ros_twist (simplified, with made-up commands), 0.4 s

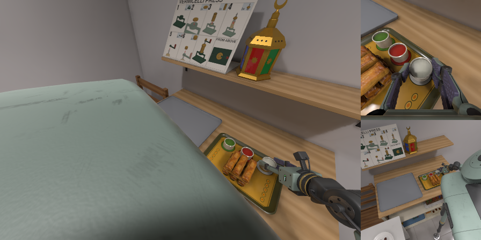R 642 82 50, 41 62 -67, 84 -55 0, 50. Base. Head 58 42. Camera 200 71 516, 39 63 -67, 85 -53 0

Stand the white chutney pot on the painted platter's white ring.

twist: {linear: {x: 0.000, y: 0.004, z: -0.021}, angular: {x: 0.00, y: 0.00, z: -0.02}}
gripper: {position: 0.065}
cmd_vel: {linear: {x: 0.000, y: 0.000}, angular: {z: 0.000}}
head: {pan: 0.00, tilt: 0.00}
